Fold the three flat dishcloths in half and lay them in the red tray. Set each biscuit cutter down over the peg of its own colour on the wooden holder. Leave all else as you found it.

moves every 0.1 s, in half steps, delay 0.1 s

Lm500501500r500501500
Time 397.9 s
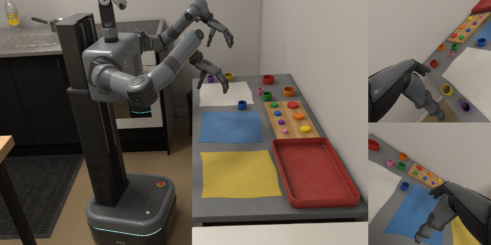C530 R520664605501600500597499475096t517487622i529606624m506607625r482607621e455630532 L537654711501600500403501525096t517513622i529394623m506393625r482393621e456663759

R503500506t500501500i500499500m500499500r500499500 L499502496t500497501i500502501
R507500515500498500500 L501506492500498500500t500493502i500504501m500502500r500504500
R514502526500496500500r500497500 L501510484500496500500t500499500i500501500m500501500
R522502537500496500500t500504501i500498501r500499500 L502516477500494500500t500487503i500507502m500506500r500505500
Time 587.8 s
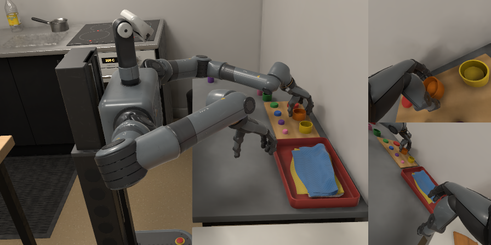C530 R541659478500600500595500532080t516499624i528595625m506595624r483595621e459611404 L612694590500600500402500478064t516495623i527414625m506415625r487459560e509651631

Lr500501505
Lr500500504
hold
hold
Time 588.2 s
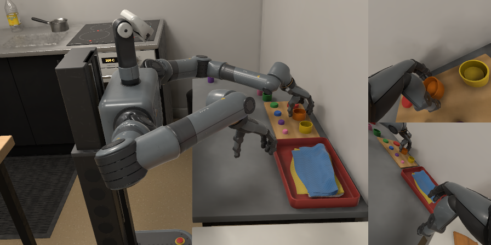C530 R541659478500600500595500532080t516499624i528595625m506595624r483595621e459611404 L612694590500600500402500478065t517494623i527412625m506413625r487460566e509651631

L500494500
L500486500
L500480500
L500476500
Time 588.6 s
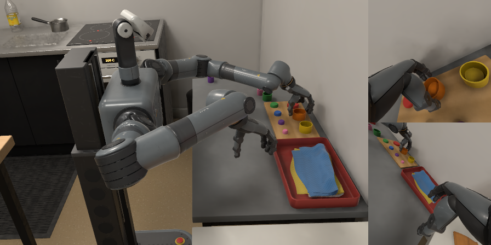C530 R541659478500600500595500532080t516499624i528595625m506595624r483595621e459611404 L612691590500600500402500478065t517494623i527412625m506413625r487460566e509650631

L500470500
L500466502
L497464509
L497462517e497476509
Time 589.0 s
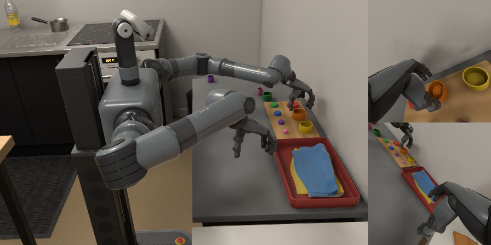C530 R541659478500600500595500532080t516499624i528595625m506595624r483595621e459611404 L612684591500600500402500478065t517494623i527412625m506413625r487460566e509648632

L495462531500498500500
L493468546t500501500m500499500
L491480554500496500500
L491490558500494500500t500502500i500498500m500498500
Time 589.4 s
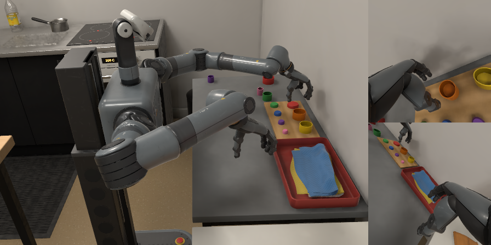C530 R541659478500600500595500532080t516499624i528595625m506595624r483595621e459611404 L611678600500600500403500476066t517494623i527412625m506412624r487460566e506644635

L492494560500494500500
L492494564500494500500t500502500i500498500m500498500
L491496566500494500500
L489496569500494500500t500502500i500499500m500498500
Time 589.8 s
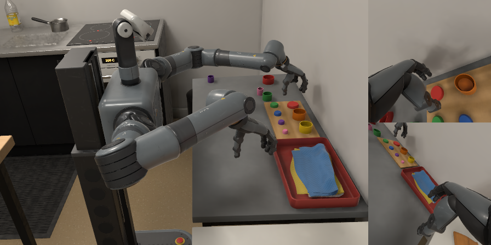C530 R541659478500600500595500532080t516499624i528595625m506595624r483595621e459611404 L609677615500600500404500471070t517496623i527410625m506410624r487460566e501642640

L489498571500494502500t500501500i500499500
L489498571500494500500t500502500i500498500m500498500
L489496571500494500500e480482515
L489498571500494500500t500502500i500498500
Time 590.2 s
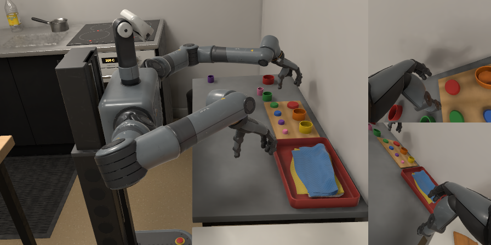C530 R541659478500600500595500532080t516499624i528595625m506595624r483595621e459611404 L607677631500600500406500467073t517498623i528409625m506408624r487460566e496640643

L491498568500494500500m500499500
L489502569500494500500
L491500568500492500500
L491500568500492500500
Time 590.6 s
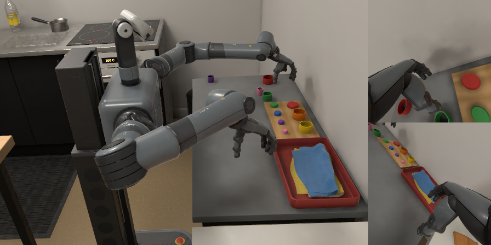C530 R541659478500600500595500532080t516499624i528595625m506595624r483595621e459611404 L606677644500600499407500463075t517499623i528408625m506408624r487460566e492638645

L489502569500494500500
L489504571502494500500
L489504571502492500500
L491506568500492500500
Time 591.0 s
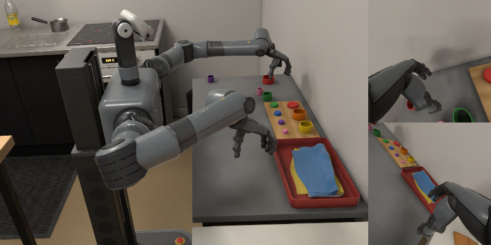C530 R541659478500600500595500532080t516499624i528595625m506595624r483595621e459611404 L604677659500600500409500458075t517499623i528408625m506408624r487460566e491638646

L491508566500494500500
L490510564500494500500
L490510562500494500500
L491510558500494500500
